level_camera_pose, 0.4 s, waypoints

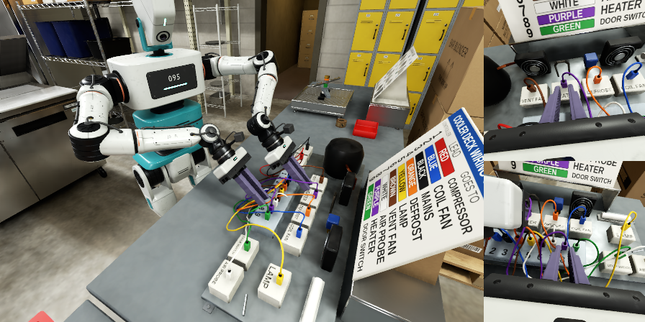R 49 502 539, 63 70 -35, -48 0 -88, 18. L 201 502 603, 61 72 -33, -48 0 -88, 18. Base. Camera 599, -2 55 83, 100 3 0
R512626385563570465452500412018 L550626401561572467452500412018 B500500500

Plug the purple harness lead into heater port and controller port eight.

R496611391563570466452500412023 L536608409561573468453500412023
